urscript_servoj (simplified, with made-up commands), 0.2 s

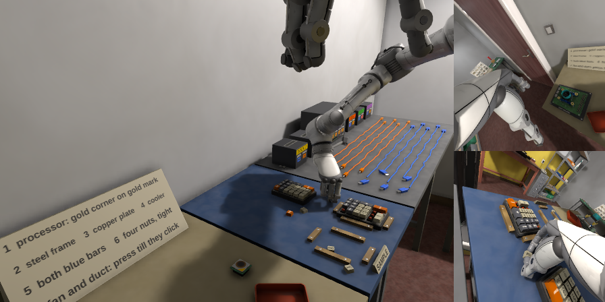R joints -27 69 -9 112 98 -50 -77, 287 -477 6, -1 -1 -100, 31 95 -1, 3, tips 17 37 123, 19 66 124, 7 47 80, -10 44 71. L joints 98 46 -63 85 -108 88 -121, 673 47 521, 0 0 -100, -100 0 0, 104, tips 9 10 133, 25 -112 135, 6 -113 135, -11 -113 131. Torso joints 861. Base. Camera 874 288 542, -28 -89 -36, -95 32 -4
right: servoj([-0.4650, 1.2125, -0.1655, 1.9494, 1.7088, -0.8650, -1.3387])
right: rq_move(247)
right: set_thumb([0.017, 0.037, 0.123])
right: set_index([0.019, 0.066, 0.124])
right: set_middle([0.007, 0.047, 0.080])
right: set_ring([-0.010, 0.044, 0.071])
left: servoj([1.7101, 0.8012, -1.0937, 1.4826, -1.8921, 1.5349, -2.1141])
left: rq_move(0)
left: set_thumb([0.009, 0.010, 0.133])
left: set_index([0.025, -0.112, 0.135])
left: set_middle([0.006, -0.113, 0.135])
left: set_ring([-0.011, -0.113, 0.131])
set_torso([0.861])
set_base([0.000, 0.000, 0.0000])

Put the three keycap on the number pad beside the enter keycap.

right: servoj([-0.4708, 1.2165, -0.1610, 1.9554, 1.7105, -0.8637, -1.3364])
right: rq_move(254)
right: set_thumb([0.017, 0.039, 0.122])
right: set_index([0.019, 0.062, 0.122])
right: set_middle([0.007, 0.047, 0.076])
right: set_ring([-0.010, 0.044, 0.068])
set_base([0.000, 0.000, 0.0002])
